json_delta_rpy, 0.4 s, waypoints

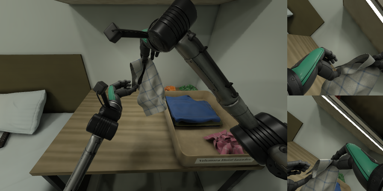R 574 -4 1190, 56 8 -82, 81 12 57, 0, tips 16 39 126, 22 50 125, 8 50 126, -13 47 122, -28 49 109. L 577 50 1079, 73 -68 0, -68 -73 1, 31, tips 15 -23 124, 21 -70 125, 4 -69 125, -12 -69 122, -28 -71 109. Base. Head 0 24. Camera 159 0 1295, 84 0 -54, 0 -100 0

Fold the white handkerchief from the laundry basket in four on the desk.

{"right": {"position": {"x": 0.4, "y": 0.3, "z": -0.7}, "thumb": {"thumb_x": 4.0, "thumb_y": 42.2, "thumb_z": -22.9}, "index": {"index_x": -4.2, "index_y": -23.0, "index_z": -11.1}, "middle": {"middle_x": -3.5, "middle_y": -12.7, "middle_z": -7.2}, "ring": {"ring_x": 0.0, "ring_y": -0.1, "ring_z": 0.0}, "little": {"little_x": 0.0, "little_y": -0.1, "little_z": 0.0}}, "left": {"position": {"x": 0.0, "y": -2.0, "z": 0.0}, "rotation": {"roll": 0.0, "pitch": 0.0, "yaw": -0.1}, "grip": 0.19, "thumb": {"thumb_x": 0.0, "thumb_y": -6.0, "thumb_z": 0.0}, "index": {"index_x": 0.0, "index_y": 7.5, "index_z": 0.0}, "middle": {"middle_x": 0.0, "middle_y": 7.9, "middle_z": 0.0}, "ring": {"ring_x": 0.0, "ring_y": 6.4, "ring_z": 0.0}, "little": {"little_x": 0.0, "little_y": 6.5, "little_z": 0.0}}, "base": {"forward": 0.2, "left": 0.0, "turn_left": 0.0}, "head": {"pan": 0.0, "tilt": 0.8}}
